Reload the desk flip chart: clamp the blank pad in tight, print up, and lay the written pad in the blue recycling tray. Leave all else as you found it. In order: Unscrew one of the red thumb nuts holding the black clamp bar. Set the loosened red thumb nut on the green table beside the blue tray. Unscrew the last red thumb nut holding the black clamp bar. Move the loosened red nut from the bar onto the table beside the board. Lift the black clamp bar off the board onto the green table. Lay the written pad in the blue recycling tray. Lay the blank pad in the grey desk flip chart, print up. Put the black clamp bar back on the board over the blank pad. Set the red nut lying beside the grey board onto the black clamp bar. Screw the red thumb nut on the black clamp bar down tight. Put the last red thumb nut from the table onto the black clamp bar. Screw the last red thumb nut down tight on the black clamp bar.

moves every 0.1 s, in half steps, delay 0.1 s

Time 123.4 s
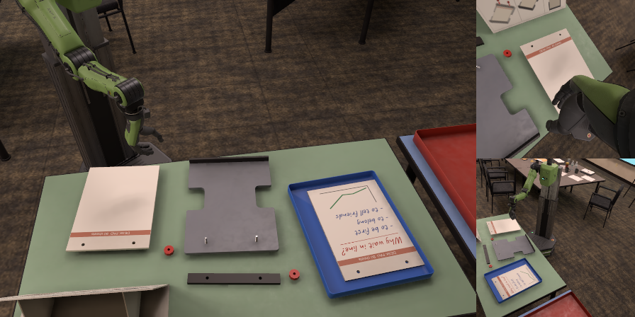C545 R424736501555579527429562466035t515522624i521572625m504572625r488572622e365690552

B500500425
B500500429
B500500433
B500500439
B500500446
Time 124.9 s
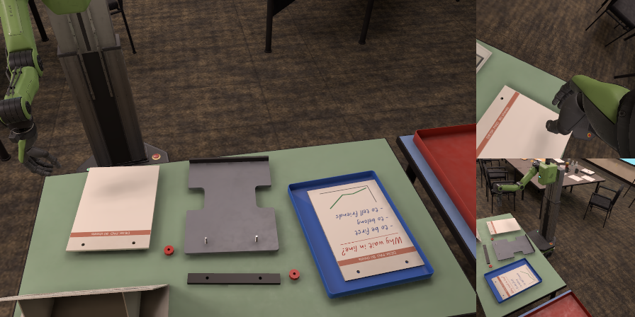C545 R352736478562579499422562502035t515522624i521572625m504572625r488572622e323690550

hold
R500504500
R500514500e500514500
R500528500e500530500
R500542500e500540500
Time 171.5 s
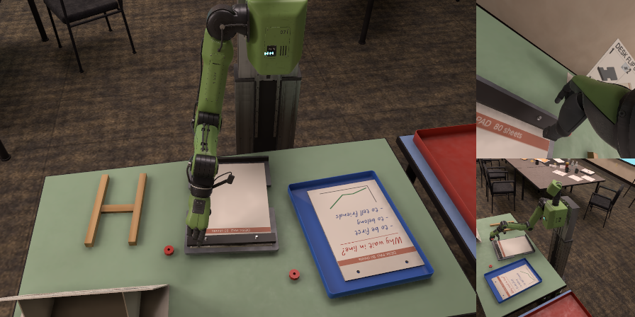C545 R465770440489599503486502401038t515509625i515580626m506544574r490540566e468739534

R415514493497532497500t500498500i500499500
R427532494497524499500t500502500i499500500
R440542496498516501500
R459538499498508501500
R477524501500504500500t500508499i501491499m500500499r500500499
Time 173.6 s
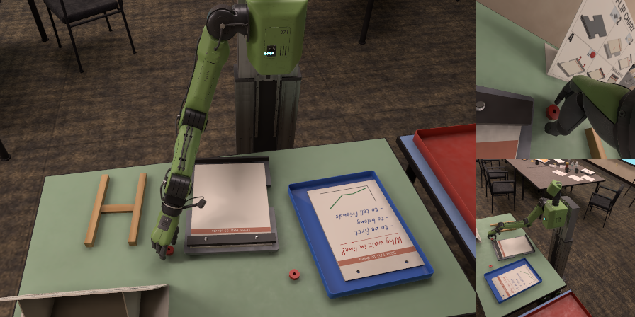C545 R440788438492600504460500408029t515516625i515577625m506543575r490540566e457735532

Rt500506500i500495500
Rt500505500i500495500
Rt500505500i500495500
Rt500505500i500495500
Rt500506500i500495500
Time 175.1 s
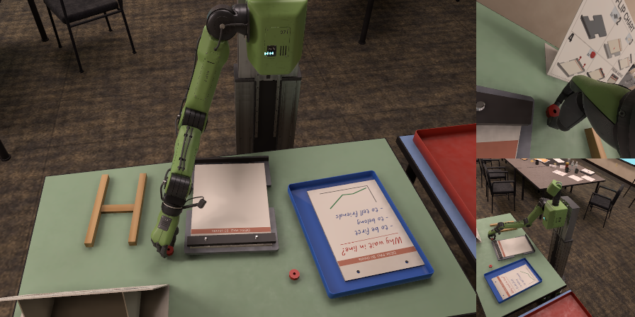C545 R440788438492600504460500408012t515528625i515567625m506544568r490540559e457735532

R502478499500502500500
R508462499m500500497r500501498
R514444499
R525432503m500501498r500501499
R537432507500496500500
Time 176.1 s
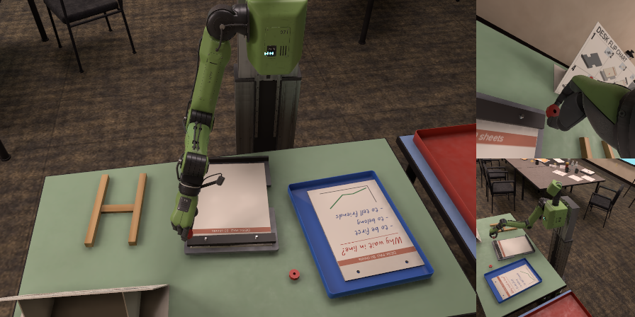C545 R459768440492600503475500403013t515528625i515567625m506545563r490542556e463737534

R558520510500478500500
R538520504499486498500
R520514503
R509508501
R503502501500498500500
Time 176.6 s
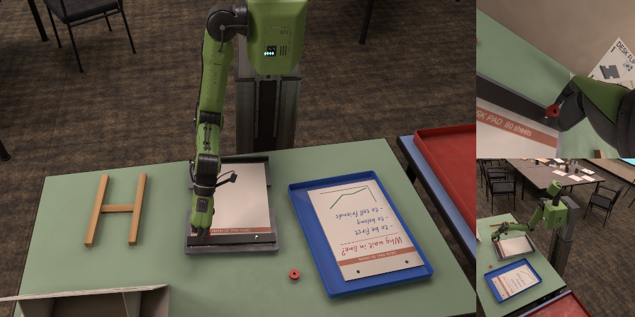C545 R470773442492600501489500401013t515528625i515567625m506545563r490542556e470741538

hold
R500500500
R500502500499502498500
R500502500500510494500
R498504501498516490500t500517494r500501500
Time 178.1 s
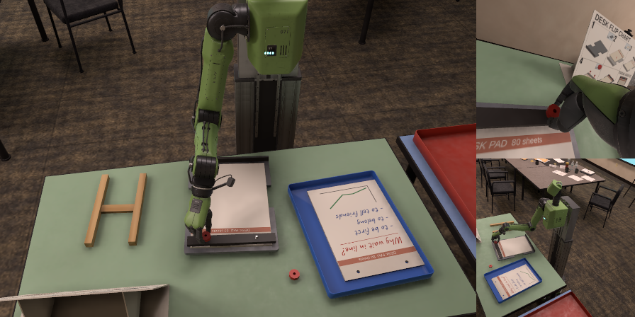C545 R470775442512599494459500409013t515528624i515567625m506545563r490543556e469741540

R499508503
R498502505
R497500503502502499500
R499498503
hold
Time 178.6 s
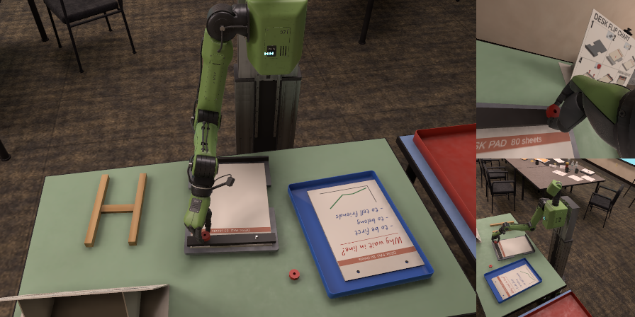C545 R470775442512599495458500409013t515528624i515567625m506545563r490543556e468741540

hold
hold
R500500500502492506500
R502500499502484510500
R504500499501480513500
R504498500500476515500
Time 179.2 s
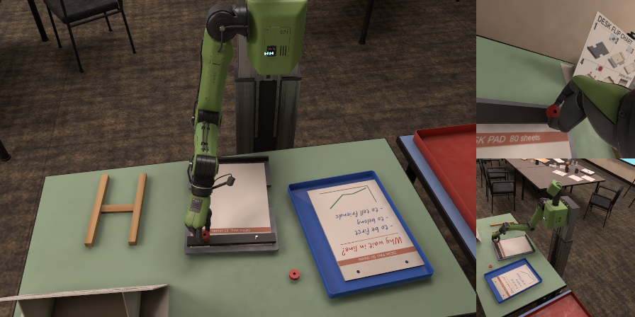C545 R470775443508600497464500407013t514528624i515567625m506545563r490543556e469741540

R504498500500474517500
R504498500502474516500
R504502499501482513500
R502506499500490506500
R501508502
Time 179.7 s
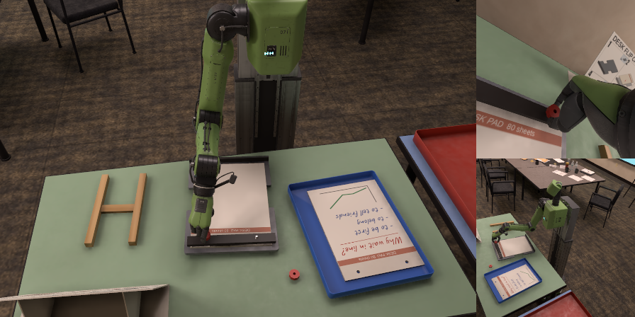C545 R470775443495600498485497401013t514528624i515567625m506545563r490543556e470741540

R500506500500498500500
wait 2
R500502500500500500500t501509498i502491498
Rt500499500i500499500
Rt500498500i500501500
Rt500497500i500502500
Rt500497500i500503500
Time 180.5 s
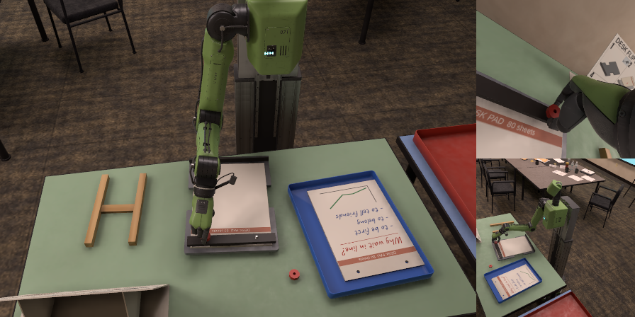C545 R470776443494600497487497401016t515526624i515569626m506545563r490543556e470741540

Rt500493500i500508500m500499503r500499502
Rt500489500i500511499m500500506r500498506
Rm500500506r500497507
Ri500504500m500500506r500498506
Rm500499505r500499504
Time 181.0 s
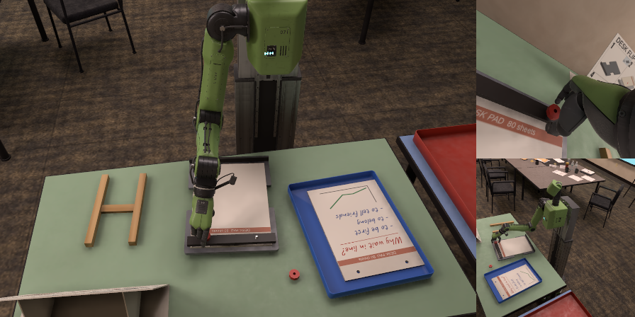C545 R470776443494600498487497401032t514515624i515580625m506544568r490541561e470741540

Rm500499504
hold
Rr500500501
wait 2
R500500500517502500500t501495500i501505500
R499498498533502502500
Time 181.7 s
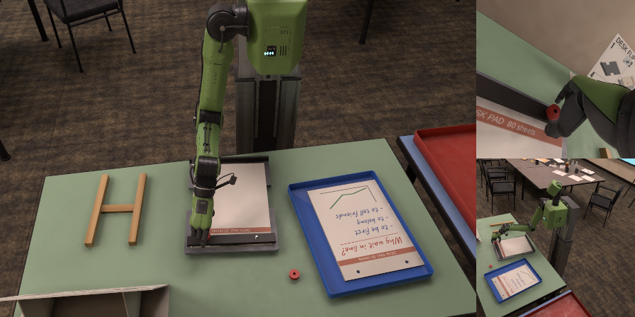C545 R470776443494600498487497401034t514513624i515581625m506543574r490540566e470741540

R502492499539500502500i500504500
R504488505537500501500
R505488519523500499500
R504494531
R492500529501502502500
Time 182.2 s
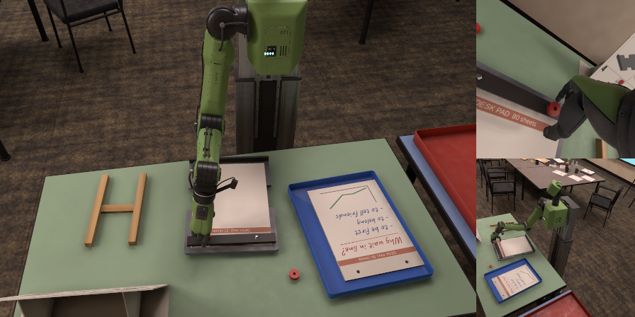C545 R471774446493596527486526404041t515509624i515587625m506543574r490540566e472737529

R480502521501502504500i500496500
R481502523501502504500i500491500
R488502529i500490500
R500502532i501489501
R511500528i502489501
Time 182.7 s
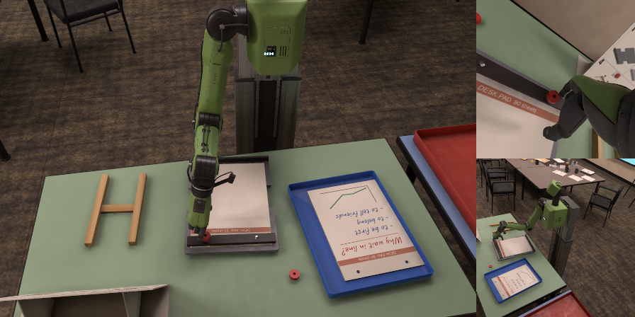C545 R467774452491596527484525405043t515508624i514591624m506543574r490540566e470739533

R524500518501498497500
R532502509500496496500
R533504498500496494500i503499500
R532504488500498494500i502503500
R524502478500498496500i502506501
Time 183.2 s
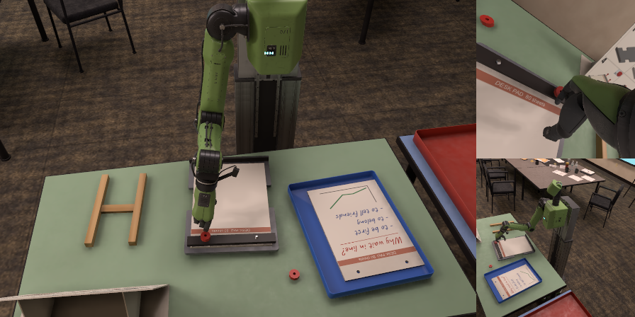C545 R472774456494596527485525404036t515508624i515576625m506543574r490540566e472740537

R513502473501498497500i501508501
R502502471i500510500
R489504472501500502500i500511500
R479502478500502504500i499511499
R469502486i499512499
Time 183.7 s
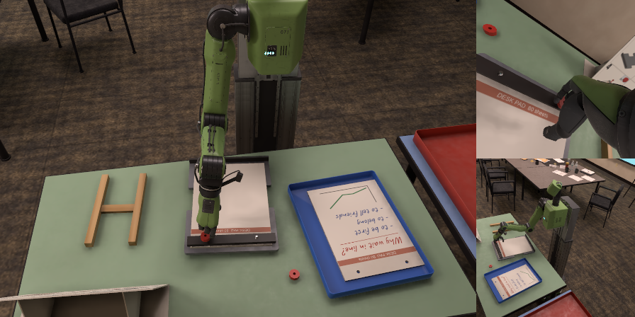C545 R475774450495596527487527404037t515509624i518579626m506543574r490540566e475739531

R461502498500504506500i497511499
R459504512500504506500i496504499
R470502523i496498500
R486500529500502504500i496494501
R498500529i496491501
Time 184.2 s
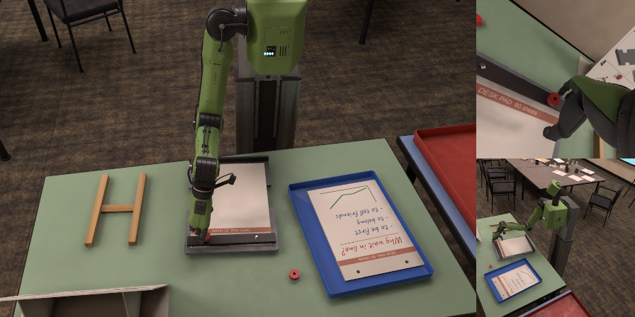C545 R468774450492596527484525405046t515508624i516596624m506543574r490540566e470738532

R510502526500500500500i498488501
R520500518500498496500i501487501
R530500512i502487502
R540502499502496493500i503490501
R540504486500496494500
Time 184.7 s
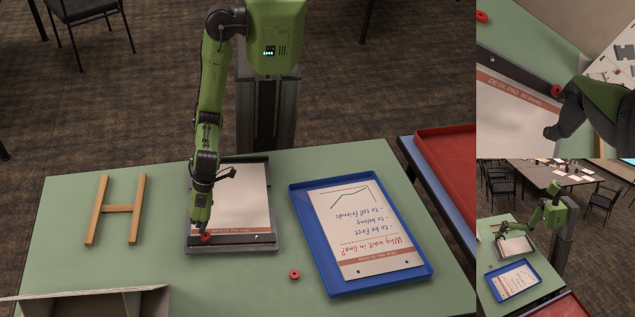C545 R470774456493596527484525405039t515508624i513582625m506543574r490540566e471740537

R527504476500496496500i502503500
R511502472i501506500
R498500473i500508500
R490500474i500510500
R479502478499502503500i499511500
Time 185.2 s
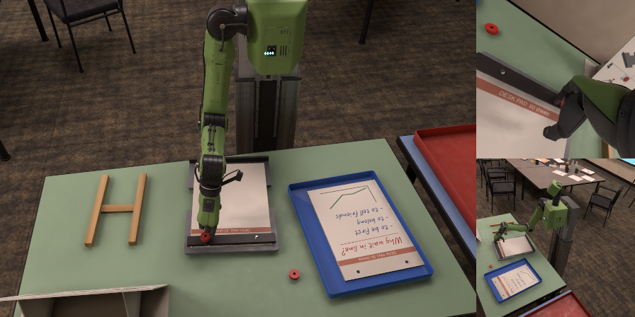C545 R476774451495596527488527404036t515509624i517577625m506543574r490540566e475739532

R466502485498504505500i497513500
R459502499498504507500i496514499
R455502511500504506500i494511499
R466504524502504506500i495500499
R484502530i497495500
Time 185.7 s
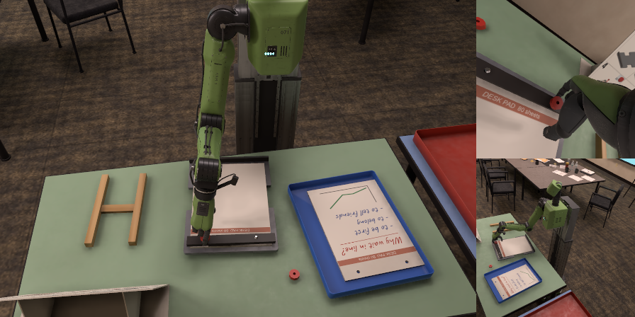C545 R469774449492596527485525404046t515509624i516596624m506543574r490540566e471738531

R500498528i499493501
R511500523499500498500i501491501
R522500517499498496500i502488502
R533500513500496496500i503486502
R544500502502494493500i504486502
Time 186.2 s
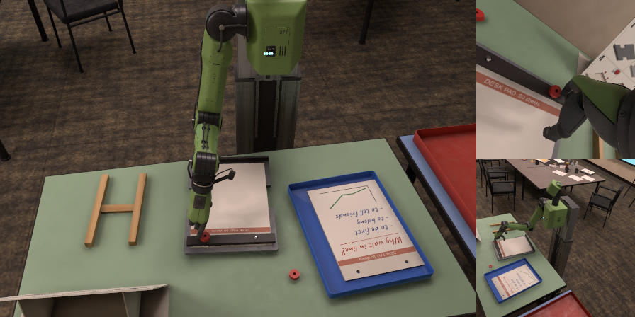C545 R468775455492596527483525405045t515508624i511594624m506543574r490540566e470740536

R544502487502494493500i503493500
R531504475i503500500
R514504471i502504500
R498500473i501506500
R489500477i500509500
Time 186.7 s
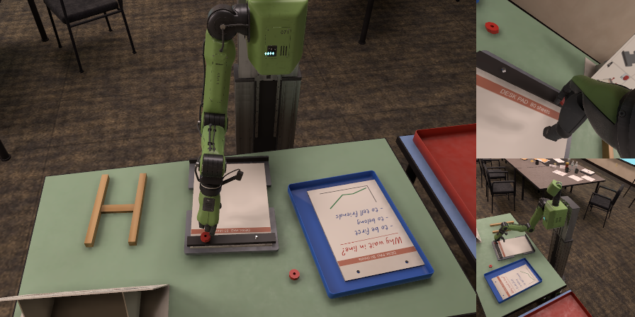C545 R476775452496596527487527404036t515509624i516576625m506543574r490540566e475740533

R479502480499502503500i499510500
R471502486498504505500i498512500
R469500493i497514500
Ri495514499
R483502500501502502500i494507499
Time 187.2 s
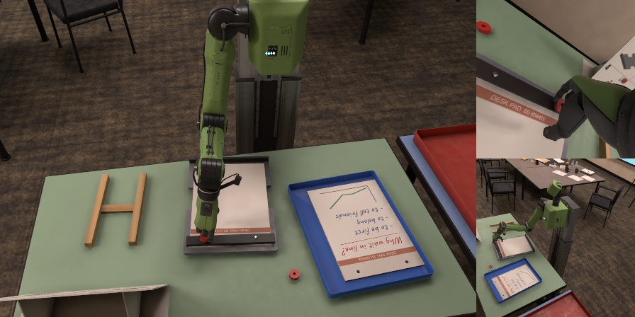C545 R472774448494596527486526404043t515509624i519590626m506543574r490540566e473738530

Ri495500499
R498500501i495496500
Ri497494500
R496500501i498492501
Ri499491501
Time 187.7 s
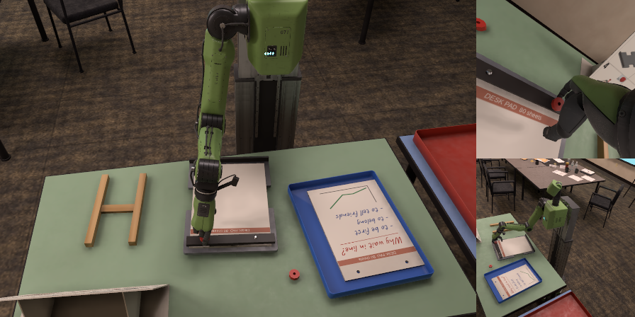C545 R471775448494596527486526404045t515508624i513594624m506543574r490540566e473738530

Ri500490501
Ri501489501
Ri501487501
R487500510501502502500i501486501
R474500517500502506500i501485500
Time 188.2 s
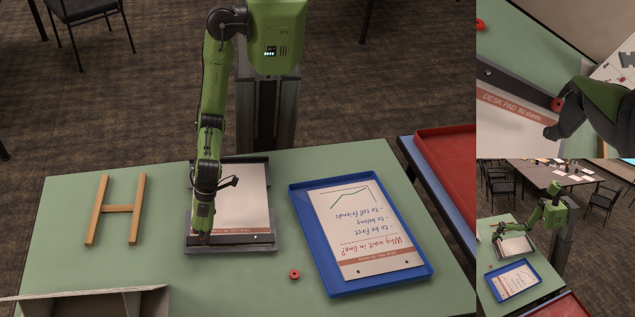C545 R471775448493596527486526404044t515508624i513592625m506543574r490540566e473738530

R475500525i501484500
R486500531501502504500i502484500
R501498530i503486500
R513500527500500500500i503490500
R523500519501498497500i503495500
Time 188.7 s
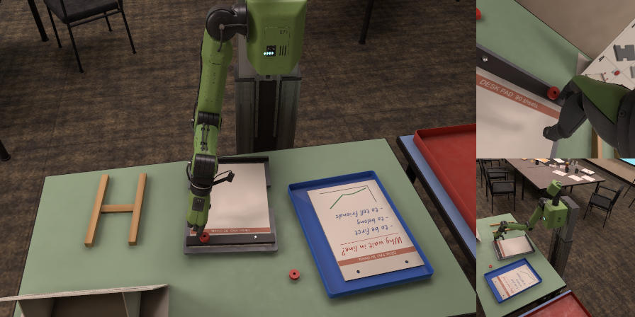C545 R467775454491596527483525405037t515508624i514578625m506543574r490540566e469739534

R530502512500498496500i502499500
R532502500500498494500i502503501
R531502490500498494500i501506501
R522502480500498496500i501508501
R513502473501498497500i500509500
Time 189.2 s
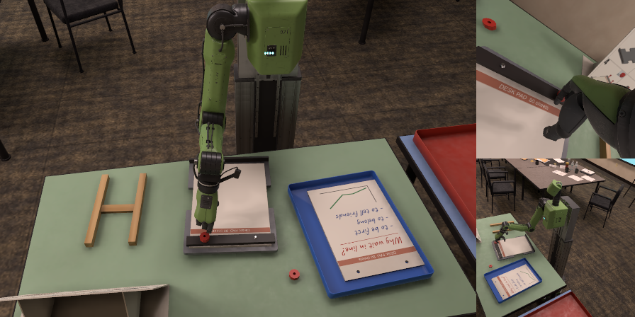C545 R474775455495596526486526404037t515509624i517577626m506543574r490540566e473740536

R500500472i499509500
R490500474501500502500i499509500
R477502481500502504500i498509499
R469502486i498510499
R461502500500504506500i497509499
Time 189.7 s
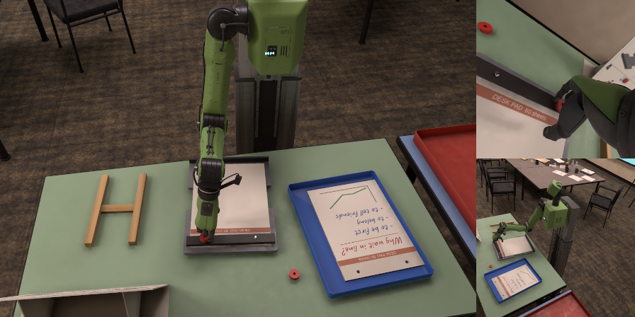C545 R474775448494596527487526404041t515508624i519585626m506543574r490540566e474738530

R460502514500504506500i497502500
R471502524i496497500
R486500529501502504500i496493500
R498500529i497491501
R508502527500500500500i500489501
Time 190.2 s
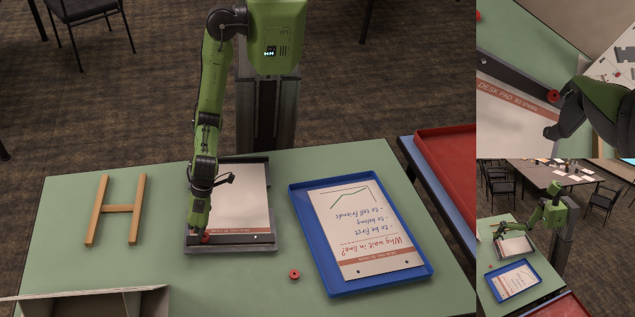C545 R467775452491596527484525405045t515508624i512594624m506543574r490540566e470739533

R520502522501500497500i502489501
R532500515500498496500i503488501
R539500502500496494500i503491501
R538502487502494495500
R527504476502496495500i502503500
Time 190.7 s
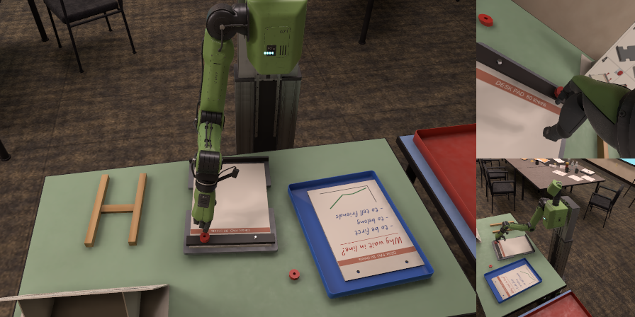C545 R472775456494596526485525404037t515508624i514577625m506543574r490540566e472740537

R513502473i501507500
R500502474i501509500
R490502474i500512500
R479502478499502503500i499513500
R470502484500502504500t500505500i498503500
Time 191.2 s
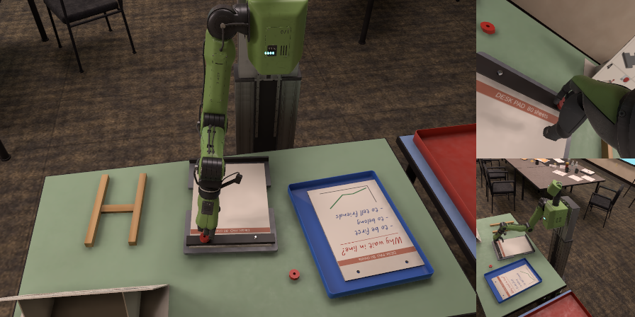C545 R475775450495596527487526404036t515509624i518576625m506543574r490540566e474739531

R469502480500500504500t500507500i496502500
R473502474498496505500i496501500
R479504478491482510500t500504500i496500500
R484510487482464516500i497505500
R490512497480454521500i497504500
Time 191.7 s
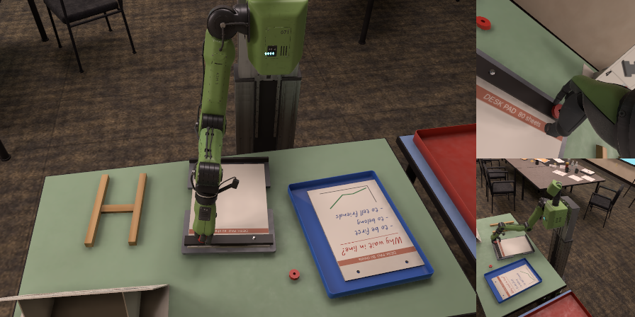C545 R471776444487597522496522402028t515516624i516575625m506543574r490540566e473737528

R501508502479450523500
R504506500478450526500i499501500
R504504500479454528500
R504500500480460525500i500499500
R505498502483468522500
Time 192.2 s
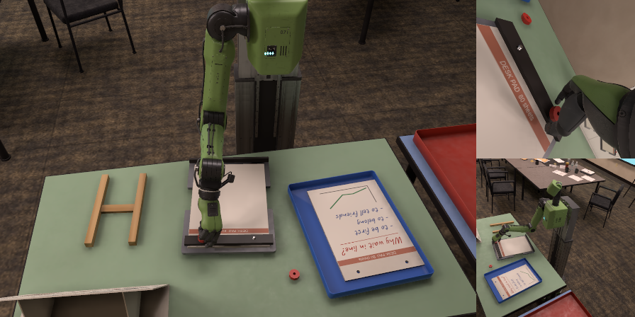C545 R470778443461592492536507407029t515516624i515578625m506543574r490540566e474742539

R501498504490482513500
hold
hold
hold
R495500498500500500500
R490498497499500503500t499504500i500496500
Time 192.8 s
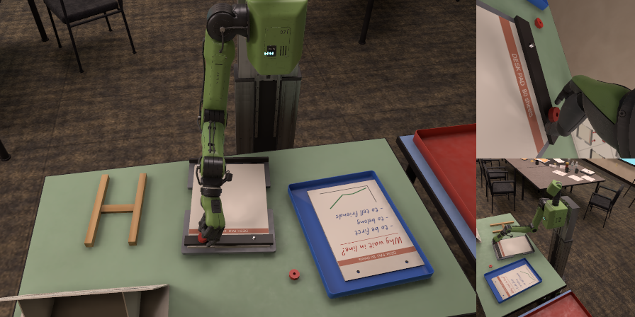C545 R470777443455587481546505412029t515516624i515577625m506543574r490540566e474743544

Ri500495500
Rt500504500i501495500
Rt500504500i500495500
Ri500495500
Rt500503500i500496500
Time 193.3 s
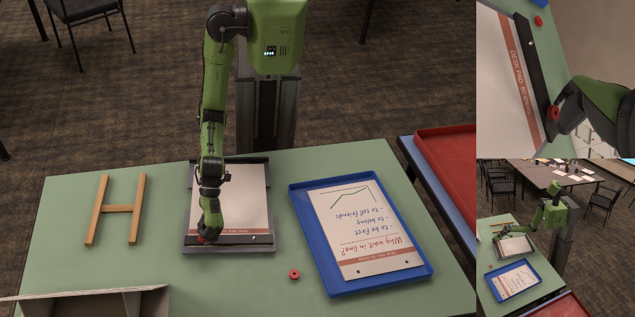C545 R469777443454587480546505412021t515521624i515571625m506543574r490540566e473743544

Rt500503500i500495500
Rt500504500i500495500
Rt500504500i499500500
Rt500501500
Rt502519495i504478493m500500499r500500499
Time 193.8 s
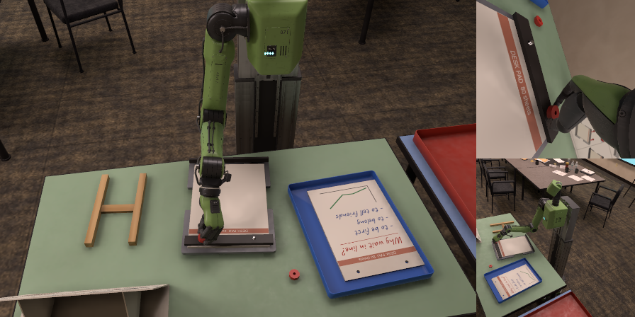C545 R469777443454587481546505412015t515525624i515568626m506543574r490540566e473743544

Rt504538483i508459480m500500497r500500497
R500500500500502500500t507550470i511449466
R498500501502508493500m500500497r500500497
R497500499503518486500t507549471i511450466m500500497r500500497
R499498496505528479500t507547472i512448465m500500497
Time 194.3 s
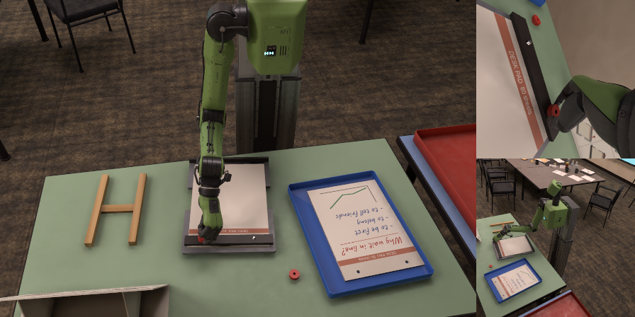C545 R468777443456588483543504410010t515530623i515568625m506543570r490540562e473743544

R498496494504536473500m500500497r500500497
R497496493503542471500
R495496493503544469500t511546472m500500497r500501497
R493496494501544470500
R493496494500544472500
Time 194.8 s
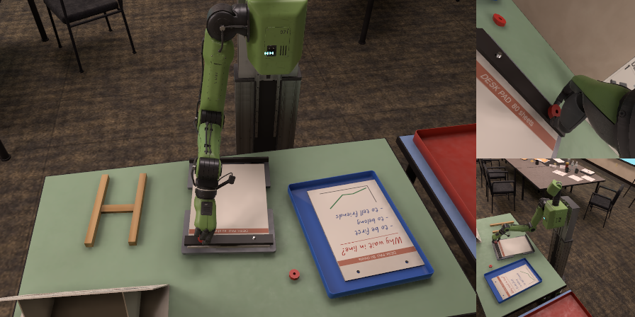C545 R469777443478597498509500400010t509531623i516567624m507543566r490541558e471741540

R492496497498544473500t515546472i511448467m500501498r500501499
R492496497497544471500
R490496497495544472500
R491498499493544472500t519546472m500501499r500501499
R491498499493544471500
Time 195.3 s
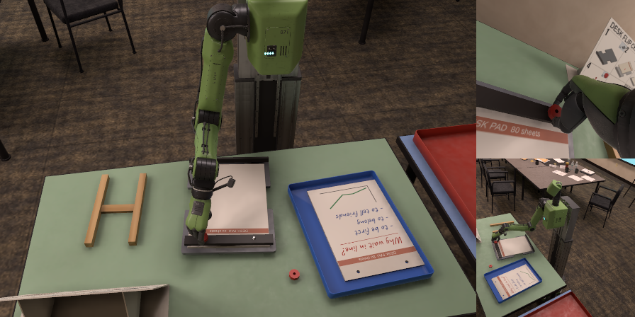C545 R469777443504600499470500405009t506532622i517567624m507544563r490542557e469741539

R491498499493546471500
R492500501491544471500
R492500501491542471500t521546471i511448467
R490500502493536477500
R492500501495526483500
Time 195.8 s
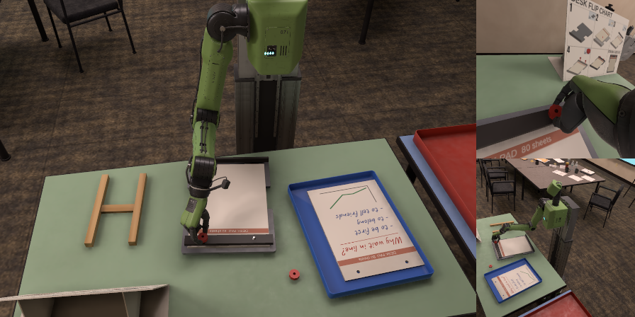C545 R469777443526595486437506423009t505532622i517568624m507545563r490543556e467741542

R492500501498516490500t523545471
hold
R494500500
hold
Rt520538481i506455477
Rt508514497i501484496
Rt500499500i500501500
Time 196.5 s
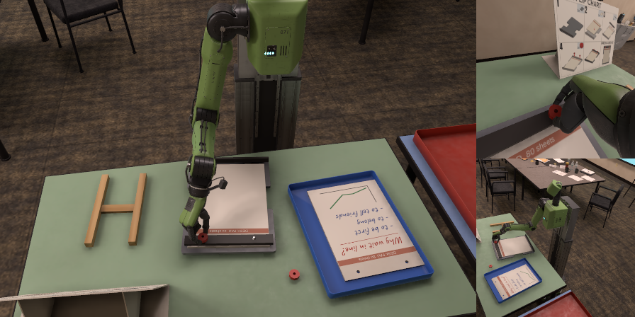C545 R468777443530594482431508428009t505532622i518567625m507545563r490543556e466741543

Rt500499499i499503499
Rt501498499i499504499
R498500501t501498499i500504500
Rt506490502i499508501m500499505r500498504
Rt508491502i499506501m500499506r500499505
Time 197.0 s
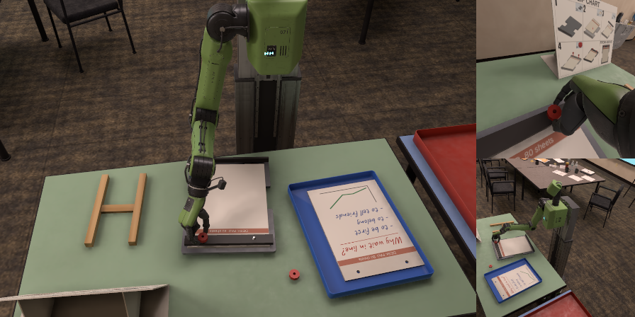C545 R468777443530593482430509429016t505527621i517572624m507545563r490543556e466741543

R502500499501498502500t507494502i498502500m500500506r500499505
R502498499501488508500t505498501i499497500m500500506r500499506
R502498499505474517500m500500505r500499505
R506498498510456531500m500499504
R507500495513442538500
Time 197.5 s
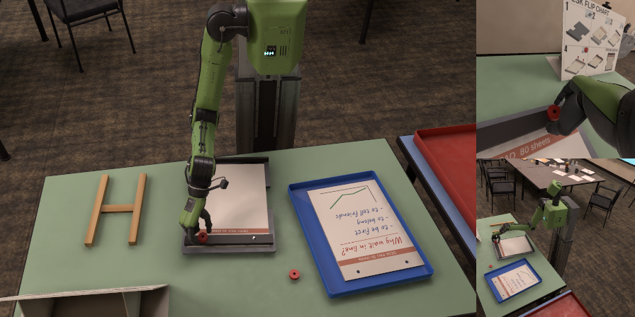C545 R468777443523597488440504420025t514519624i516574625m507544573r490540565e466741542

R507500495512438541500r500500501
R506500500510436541500
R506498500506434543500
R508500499504438542500
R507500502501450534500
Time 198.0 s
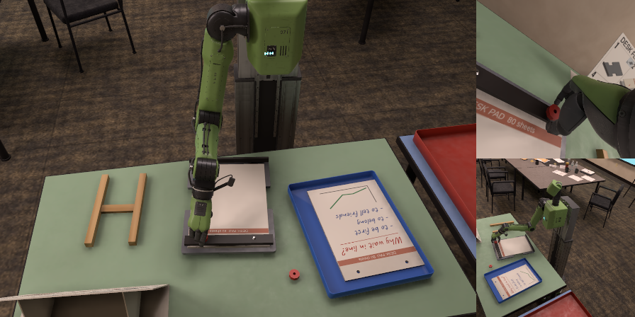C545 R468777443486599500496499400025t515519624i516574625m507543574r490540566e470741539

R505500502499464524500t500504500i499497500
R503500501501480513500
Rt501504500i500496500
Rt500504500i500496500
R502500499500500500500i500496500
